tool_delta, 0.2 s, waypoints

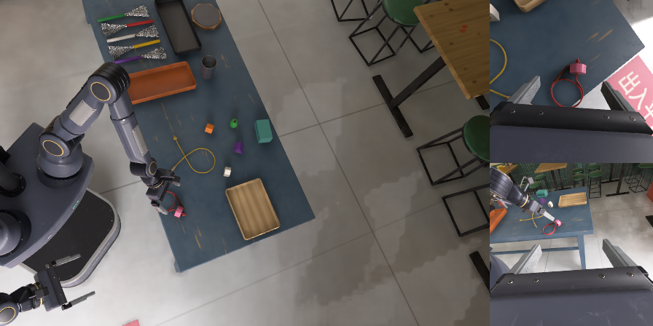R -216 1348 115, 79 44 43, 45 8 -89, 110. L 32 1506 416, 44 87 -20, -33 -5 -94, 110. Camera 1604, 19 92 35, 98 -20 0

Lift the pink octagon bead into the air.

R500500500 L503515500504500502500
